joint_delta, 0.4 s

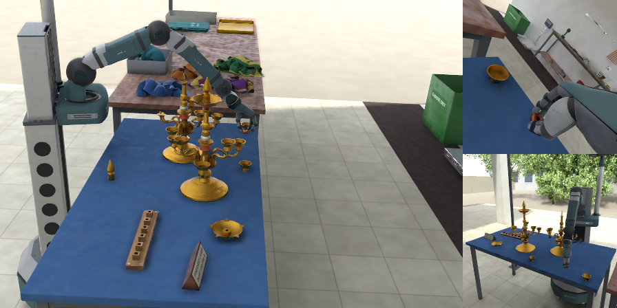R joints 0 57 80 6 0, 750 18 57, 0 0 -100, 100 0 0, 16, tips 15 30 124, 21 60 125, 4 62 125. Torso joints 582. Base. Camera 175 -2044 931, 22 88 -42, 97 -22 4

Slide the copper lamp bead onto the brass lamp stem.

R512393612498520485t501512497i500493497m500495498 B500500500
